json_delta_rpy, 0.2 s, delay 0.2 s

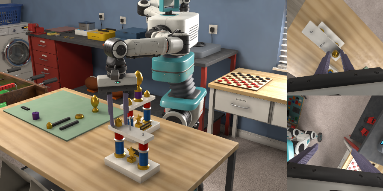R 138 -507 1093, 0 0 -100, 0 -100 0, 128. L -14 754 1027, 0 0 -100, 83 56 0, 37. Base. Camera -508 1646 1506, 38 -85 -35, -92 -40 -1

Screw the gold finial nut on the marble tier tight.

{"left": {"position": {"x": -0.3, "y": -0.1, "z": -0.3}, "rotation": {"roll": -0.1, "pitch": 0.1, "yaw": 24.0}}}
